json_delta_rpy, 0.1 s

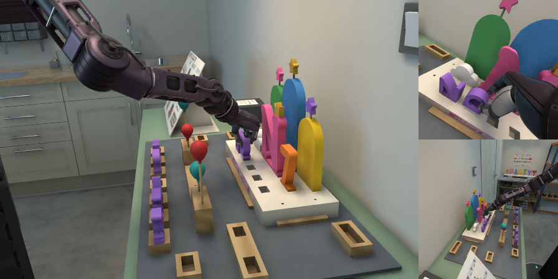R 515 -349 104, 16 21 -96, 90 -43 6, 7, tips 14 25 104, 14 52 105, 5 37 53, -8 36 47, -18 35 43. Base. Camera -62 -1059 463, 51 79 -36, 83 -56 -6

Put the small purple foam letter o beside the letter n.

{"arm": {"position": {"x": -0.4, "y": -0.1, "z": -2.4}, "grip": 0.00}}
